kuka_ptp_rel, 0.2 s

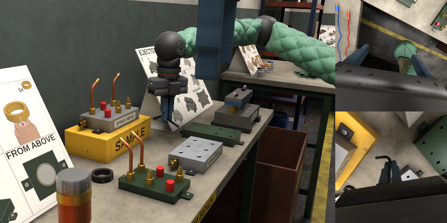R joints 113 42 -105 109 -74 85 108, 726 -142 86, 0 0 -100, -69 -72 0, 6. L joints 148 73 -109 116 -58 116 -133, 515 453 351, 0 0 -100, 0 -100 0, 110. Torso joints 506. Camera 465 835 403, 24 -93 -28, -96 -27 4

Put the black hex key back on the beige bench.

R: PTP_REL {A1 1.89, A2 -1.81, A3 1.55, A4 -2.98, A5 2.64, A6 2.52, A7 -0.87}
R: GRIP(0.0)
L: PTP_REL {A1 -0.05, A2 -0.03, A3 -0.03, A4 -0.05, A5 -0.03, A6 -0.03, A7 -0.04}
